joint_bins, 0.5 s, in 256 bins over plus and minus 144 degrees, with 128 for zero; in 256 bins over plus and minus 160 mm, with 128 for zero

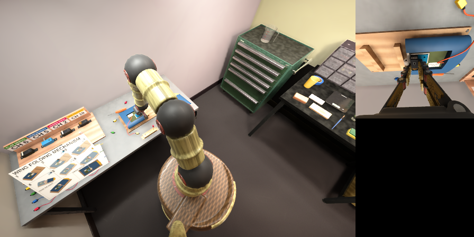R joints 20 35 40 87 -12 -12 9, 665 -214 81, 49 -13 -86, 28 96 1, 20. Torso joints 419. Base. Camera 21 133 1046, 31 -42 -85, -80 -59 0

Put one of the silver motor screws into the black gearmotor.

128 128 128 128 128 128 128 67 128 128 128 128
